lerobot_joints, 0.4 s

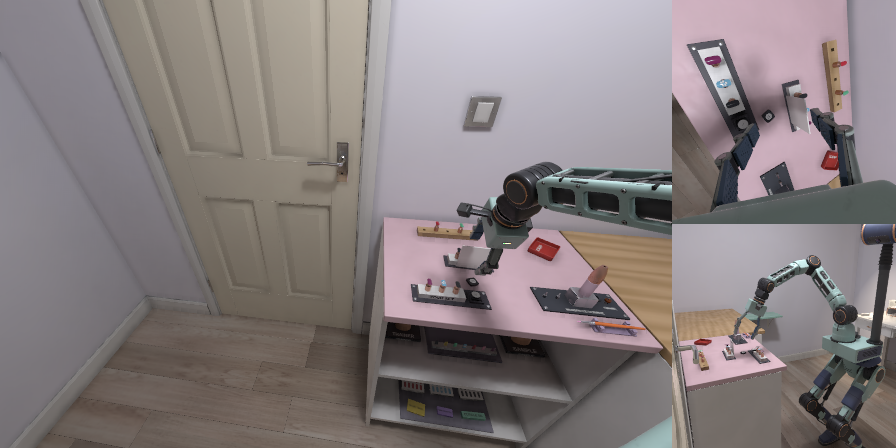R joints -102 -41 -103 106 -58 47 117, 564 -202 120, 43 -10 -90, 90 -7 43, 90. Torso joints 230. Base. Camera 8 140 583, 82 5 -57, 6 -100 0
{"j1.pos": -101.9, "j2.pos": -40.7, "j3.pos": -102.9, "j4.pos": 106.4, "j5.pos": -58.0, "j6.pos": 46.7, "j7.pos": 116.5, "grip.pos": 65, "t1.pos": 229.6, "forward.pos": 0.0, "left.pos": 0.0, "turn_left.pos": 0.0}

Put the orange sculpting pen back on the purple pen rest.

{"done": true}
